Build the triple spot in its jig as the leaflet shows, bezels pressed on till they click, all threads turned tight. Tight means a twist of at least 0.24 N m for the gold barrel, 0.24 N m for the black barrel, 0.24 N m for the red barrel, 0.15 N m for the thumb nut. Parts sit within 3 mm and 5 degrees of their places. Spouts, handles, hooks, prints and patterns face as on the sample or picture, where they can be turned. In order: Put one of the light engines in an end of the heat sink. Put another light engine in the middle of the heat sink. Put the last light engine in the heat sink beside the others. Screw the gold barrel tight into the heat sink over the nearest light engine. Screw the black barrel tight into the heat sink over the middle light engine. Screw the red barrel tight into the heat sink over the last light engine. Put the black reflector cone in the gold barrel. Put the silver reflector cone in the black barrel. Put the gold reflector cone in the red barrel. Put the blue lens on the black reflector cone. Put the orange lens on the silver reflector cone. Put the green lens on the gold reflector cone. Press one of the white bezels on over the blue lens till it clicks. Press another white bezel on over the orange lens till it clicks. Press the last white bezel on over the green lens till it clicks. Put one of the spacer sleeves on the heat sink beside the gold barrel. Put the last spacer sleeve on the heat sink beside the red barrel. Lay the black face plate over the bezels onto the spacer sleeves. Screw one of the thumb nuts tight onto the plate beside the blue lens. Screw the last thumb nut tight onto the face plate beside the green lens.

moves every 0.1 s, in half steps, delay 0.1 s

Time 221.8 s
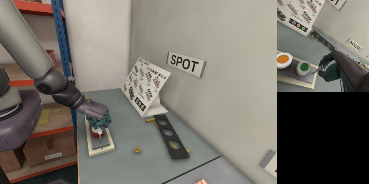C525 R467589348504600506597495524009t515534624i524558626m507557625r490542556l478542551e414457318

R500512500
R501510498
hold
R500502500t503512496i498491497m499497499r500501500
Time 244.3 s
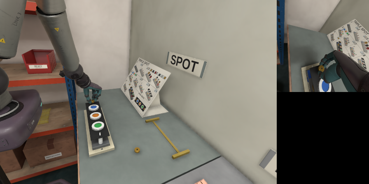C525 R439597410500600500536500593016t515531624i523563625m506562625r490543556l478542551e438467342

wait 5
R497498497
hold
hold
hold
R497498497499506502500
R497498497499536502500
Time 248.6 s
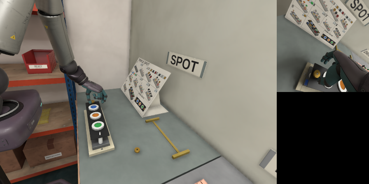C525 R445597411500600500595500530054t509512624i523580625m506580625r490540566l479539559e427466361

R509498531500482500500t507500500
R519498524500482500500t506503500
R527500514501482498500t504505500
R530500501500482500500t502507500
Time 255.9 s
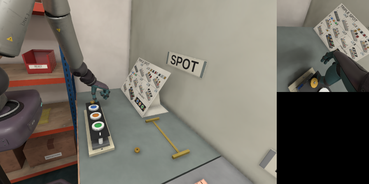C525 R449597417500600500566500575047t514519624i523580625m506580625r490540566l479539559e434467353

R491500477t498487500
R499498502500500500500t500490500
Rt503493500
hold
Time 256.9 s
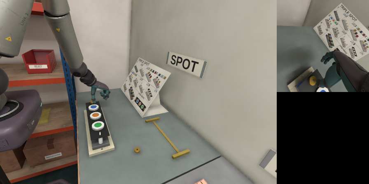C525 R449597417500600500566500575057t512509624i523580625m506580625r490540566l479539559e433466353

R484470492502482501500t503512500
R474474484500468500500t501505500i500495500m500495500
R465484474500460500500t499504500i500495500m500495500
R461494468500456500500t499503500
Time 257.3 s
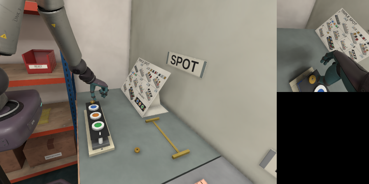C525 R446592415500600500557500582041t516519624i523574625m506575625r490540566l479539559e430463347

R461506468500456500500t499500500i500499500m500499500
R469514475500460500500t501508499i500496499m500496499r500500499l500500499
R480520486500472500500t500501500i500499500m500499500r500500501l500500501
R490522492t501508499i500496499m500496499r500500499l500500499
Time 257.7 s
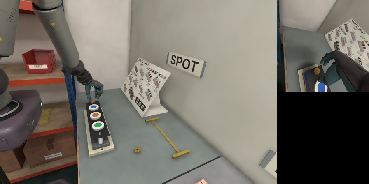C525 R441593411500600500535500594032t515524624i523570625m506570625r490540565l479539559e436466340

R495516496t500498501i500502501m500502501r500500501l500500501
R499510497t500502501i500497501m500496501
R498506499t499502501i500496501
Rt500505500i500494500m500494500
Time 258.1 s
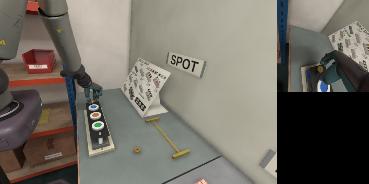C525 R440596410500600500531500595029t515525625i524569626m506568626r490540566l478539560e440468340

R499502497t500506500i500493500m500494500
Rt500503500i500493500m500494500
Rt500500499i500493499m500494499
Ri500498499m500494499
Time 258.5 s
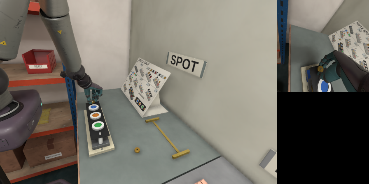C525 R440597410500600500531500595018t515529625i524563627m506561626r490540566l478539560e440468340

R499500497t500504499i499495498m500499499
Rt501515497i499491498m500496498r500500498l501500498
Rt502522494i498488496m500493496r500500497
R499500497500506500500i498488496r500500497l501500497
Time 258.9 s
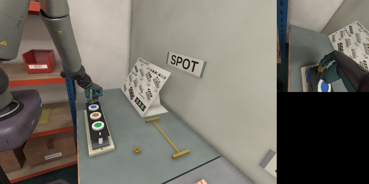C525 R440597410500600500531500595016t515529624i525561626m506559625r490540565l479539559e440469340

R499500497502524501500m500492497r500500497
R499498497500542500500r500500497l501500497
R498498499501554498500i497488496r500500497e464486548
R498498499501556498500m499492496r500500497l500500498
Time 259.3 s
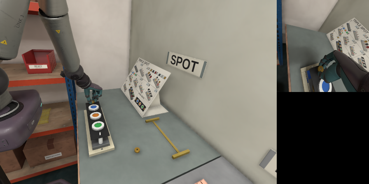C525 R440597410499600500545500589015t513530624i525561626m506559625r490540561l479539555e436467345

R499500497500556500500t505520494r500501497l500500498
R499500497500558500500t508523493i498488496m499490495l500500498
R499498497500558500500t509525491i497487495m500488494r500501498l500501498
R499498497500558500500t509527490i497486495r500501498
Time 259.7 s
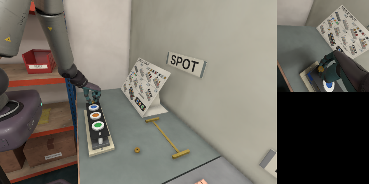C525 R440597411500600501572500569014t511530624i525560626m506559625r490541558l479540553e432466353

R499498497500558500500t510527490l500501499
R499500497498558499500m498487494r500501499l500501499
R498500499498558499500r499501499
R498498499500558500500
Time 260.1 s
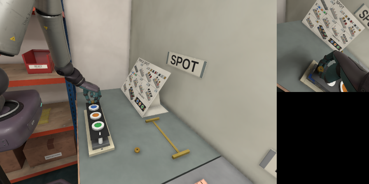C525 R440597410500600501591500541014t511531624i525560626m506560625r490542557l478541551e429467360

R499498497500558500500t512526490r500501499
R499498497500554500500
R499498497500544500500
R498498499500532500500t514526490i496486495
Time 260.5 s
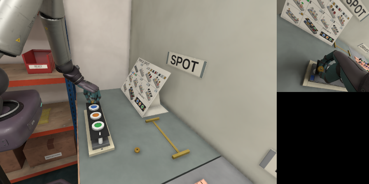C525 R440597410500600500600500510014t510531624i525559626m505560625r490543556l478541551e429469365

R498498499500524500500
R498498499500520500500t515526490i496485494
R500498500500520500500
R500498500500520500500
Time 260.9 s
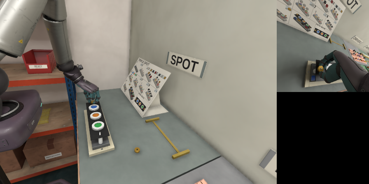C525 R440597410500600500600500495013t510532624i524560626m505559625r490543556l478541551e429470367

R500498500500520500500
R500498500502520501500t516526490i497484494
R500498500502520501500
R500498500502518501500
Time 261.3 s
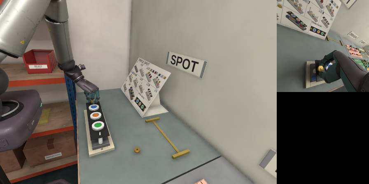C525 R440597410500600500599500483013t510532624i525560626m505558625r490543556l478541551e430471368

R499498502500518500500t517526489i496483493
R499498502500520500500
R499498502500520500500m501490495
R501498503502520501500
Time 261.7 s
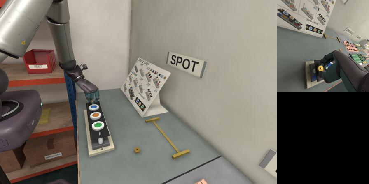C525 R440597410500600500596500473012t512532624i525561626m505557625r490543556l478541551e430472370

R501498503502520501500
R501498503502520501500
R501498503500520500500
R499498497500498500500t516526490i495481492m499489494
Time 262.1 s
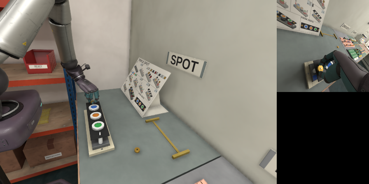C525 R440597410500600500592500462013t512532624i525561626m507558625r490543556l478541551e431473371

hold
hold
hold
hold
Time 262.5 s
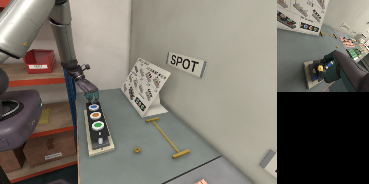C525 R439597410500600500593500464013t512532624i525561626m506558625r490543556l478541551e431473371

Rt512520493i497486495m499492496
Rt504507499i499495499m500497499
Rt500499500i500501500m500501500
Rt500497500i499503500m501504500
Rt501495500i500505500m500505500
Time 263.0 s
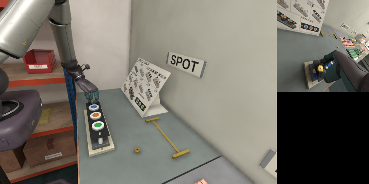C525 R439597410500600500593500464016t510530624i526562627m506559625r490543556l478541551e431473371

Rt503491500i500510499m500511500r500500503l500500503
Rt503494500i499508498m500510500r500499503l500499503
R501500498t503498500i499503499m500505500r500498506l501498506
Rr500499503
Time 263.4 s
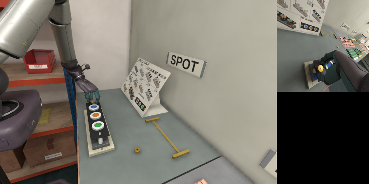C525 R439597410500600500593500464033t514523624i525571625m506570625r490542559l478541554e431473371

R501494498l500500503
R500488496i499499500m501501501r500500502l500500502
R506476490500496500500
R517468479500492500500r500500502
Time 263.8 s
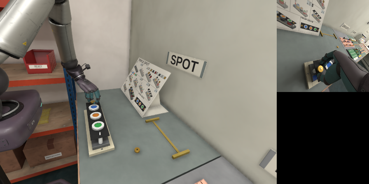C525 R440596410500600500593500464032t515524624i524570625m506570625r490541563l478539558e430472369

R540466457500482500500r500500502l501500501
R563470436500474500500
R583480418502466501500r500500502
R590490410503464499500r500499501
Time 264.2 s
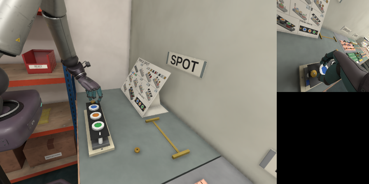C525 R447591403500600500597500474032t515524624i523570625m507570625r490541565l479539559e427465357

R593500407501466498500r500499501
R593508407501468498500
R595514408500470500500
R593518407500470500500
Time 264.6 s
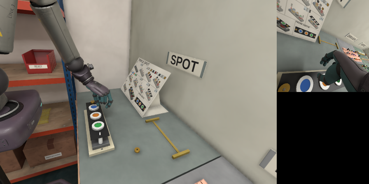C525 R464591388500600500600500495032t515524624i523570625m507570625r490540566l479539560e426461345

R593520407500472500500
R593524407501472498500
R593526407501472498500e555524423
R591528408501470498500e560532405
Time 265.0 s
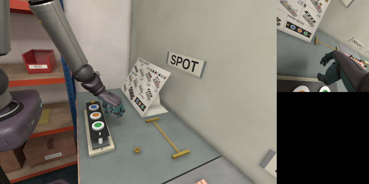C525 R480595372500600500599500512032t515524624i523570625m507570625r490540566l479539560e433464335

R589528408500470500500e557540391
R588528410500470500500
R585526413501472498500
R577524422501474498500
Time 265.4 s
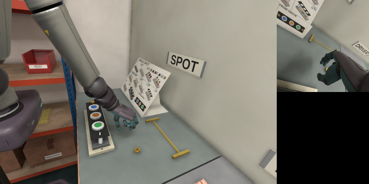C525 R495600357499600500596501529032t515524624i523570625m507570625r490540566l479539560e442471316

R560518437501480498500
R543514454501486498500
R523506474
hold
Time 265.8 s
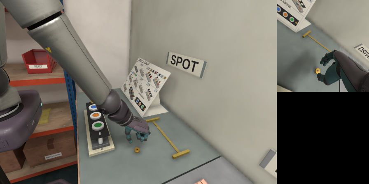C525 R506604346500600501592500540032t515524624i523570625m507570625r490540566l479539560e445477304

hold
hold
hold
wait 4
R499500502
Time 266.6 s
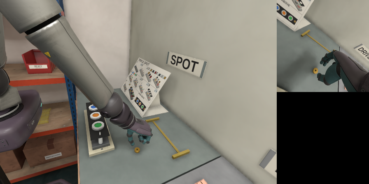C525 R506604346500600501592500540032t515524624i523570625m507570625r490540566l479539560e445477303

hold
hold
R497498501
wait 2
R497520501498498499500
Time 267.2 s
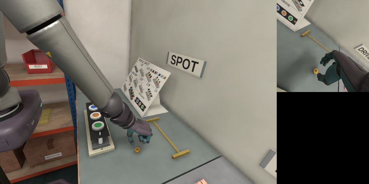C525 R506604346500600501592500540032t515524624i523570625m507570625r490540566l479539560e445477304

R497542501
R497560501
R500560500t500504500i500496500m499494499
R500544500m499494499
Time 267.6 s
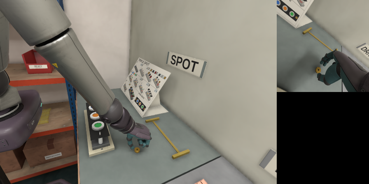C525 R506612346500600500591500541030t515524624i523569625m507569625r490540566l479539560e451484302

R498524499t500504500i500496500m500495500
Rt500503500i500496500m500496500
Rt500503500i500496500m500496500
Rt500503500i500496500m500495500
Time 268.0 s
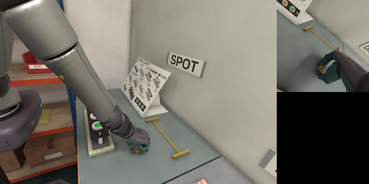C525 R506615346500600500591500541020t515528624i523564625m506563625r490540566l479539560e453486301

Rt500499500i500495500m500501500
Rt500503499i500499499m500499499
R498496499t501509498i500498499m500497499r500501498l500500498
R494480500500498500500t501512497i499498499m500496498r500500497
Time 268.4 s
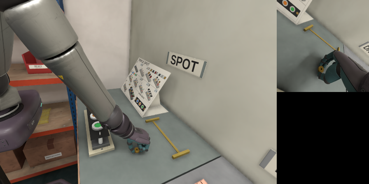C525 R506615346500600500591500541018t515529624i524563625m506562625r490540565l479539559e453486301

R485456501500494500500t501508498m500497499l501500497
R463430503500486500500t501508498i499496498m500496498r500500497
R440412505500478500500i500495498r500500497l501500498
R416412506500472500500t501509498i500494499m500495498r500500497l500500498
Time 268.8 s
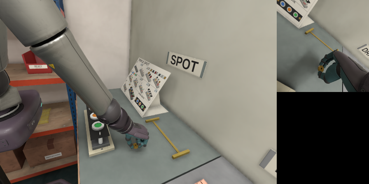C525 R502606347500600500588500547017t515530624i524563625m506562625r491540562l480539556e444478300

R401420507500468500500t501510497i499494499r499500497l500500498
R388436506500466500500t501512497i499493498m499494498l500500498
R384452507499466502500t501513497r500501497l500501498
R386466508499466502500l500501498
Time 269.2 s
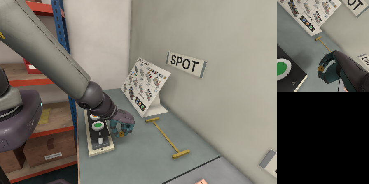C525 R484594348501600499578500563016t515530624i524562625m506561625r490540558l479540553e427470294

R395478507500470500500t501513496
R416488506502476501500r499501499l500501499
R438494504502482501500
R466498504t500508498i499495499m500496499r500501499l500501499
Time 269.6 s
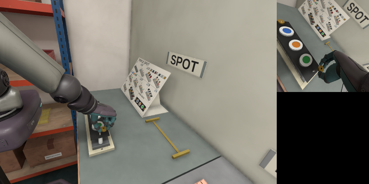C525 R468591349501600499567500574016t515531624i524562625m506561625r490541557l478541552e416469287

R485500501r500502499
hold
hold
hold
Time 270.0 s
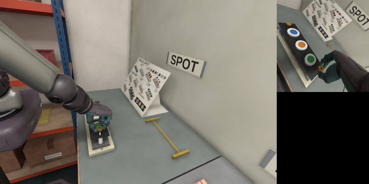C525 R467591349500600500566500575017t515530624i524562625m506561625r490543556l478542551e415470286

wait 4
R499502502
R499506502
R499510502
R499512502
R498512499
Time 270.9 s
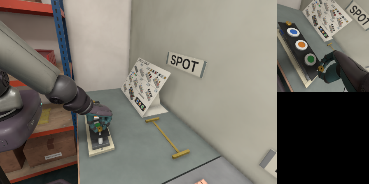C525 R467592349500600500566500575017t515530624i524562625m506561625r490543556l478542551e417470286

R498512499
R498512499
R500512500
R500512500
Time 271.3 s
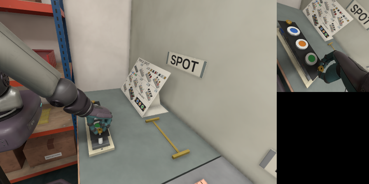C525 R467594349500600500566500575017t515530624i524562625m506561625r490543556l478542551e419472285

R500510500
R498510499
hold
hold
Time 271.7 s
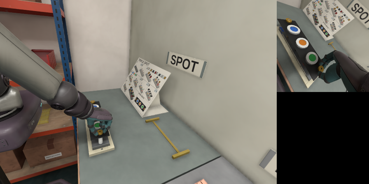C525 R467596349500600500566500575017t515530624i524562625m506561625r490543556l478542551e421473285

hold
hold
R500500500500506500500
R499500502500536500500e511476545
R499500502500570500500
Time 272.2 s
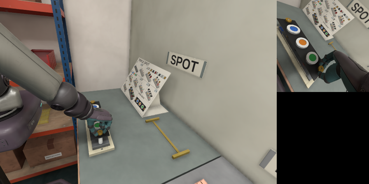C525 R467596349500600500570500572017t515530624i524562625m506561625r490543556l478542551e422472287

R499500502500598500500
R500500500500608500500t503511497i499495498m500495498
R500500500498612499500t504513496e539472628
R499500497498612499500t504514496i499494498m500494497
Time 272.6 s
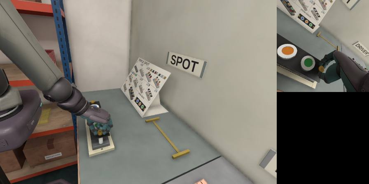C525 R467596349500600501598500521017t514530624i524561625m506561625r490543556l478542551e427464308

R499500497498612499500
R496500499498606499500t502510497i499495498m500496498
R496498500498576499500t500504500i500498500m500499500
Rt499499500i500501500m500502500
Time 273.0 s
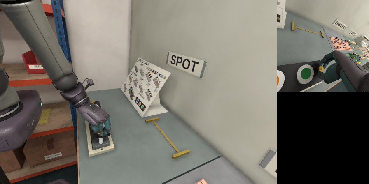C525 R467596349501600500592499461017t515529624i524562625m506561625r490543556l478542551e434465322

R501498498t499497500i500503500m500503500
R503498497499502502500t500495500i500505500m500504500
R508498495t500484500i500517500m500518500r500498504l500498504
R508498495t501487500i500515500r500499504l500499503
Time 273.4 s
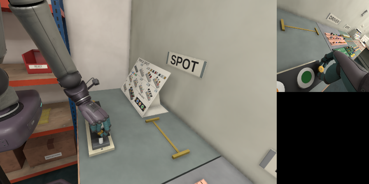C525 R467596349500600499590500456033t514522624i524570625m506569625r490542557l478541552e434465322

R511500494m500511500r500498506l501498505
R513500494r500500504l500500503
R523500500500494500500r500500503l500500503e507506488
R534500507500488500500r500500502l500500502
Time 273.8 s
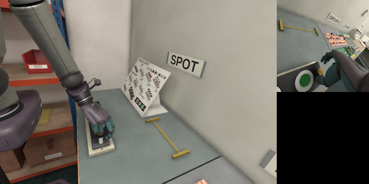C525 R470596348500600499590500457052t515514624i524580625m506580625r490541563l478540557e434465321

R540498509500484500500r500500502
R538498502501482498500r500500502l501500501
R533498491501482498500l501500501
R524500481501482498500t500505500r500499501
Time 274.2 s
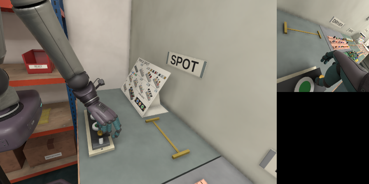C525 R476596350500600500594500466056t517509624i524580625m506580625r490541565l479540559e435466319

R513500473500484500500t497506500r500499501l500499501
R499500470500484500500t494507500
R485500471500482500500t492505500
R474500479500480500500t490500499
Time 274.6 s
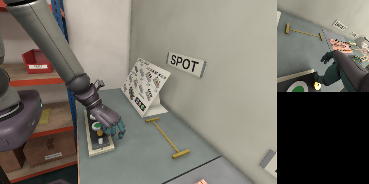C525 R478596346500600500597500475046t518520624i524580625m506580625r490540566l478539560e433465316

R466500493500480500500t493496500
R464500510500482500500t495493500
R470500523500482500500t499491500
R479500533500482500500t501491500
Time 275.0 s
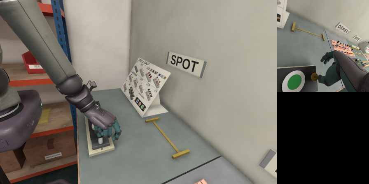C525 R473596346500600499599500486048t509517624i524580625m506580625r490540566l478539560e430464315

R493500536500482500500t504493501
R505500536502482501500t507496501
R519500529502482501500t507499501e515508495
R527500519502482501500t507502500e512508490
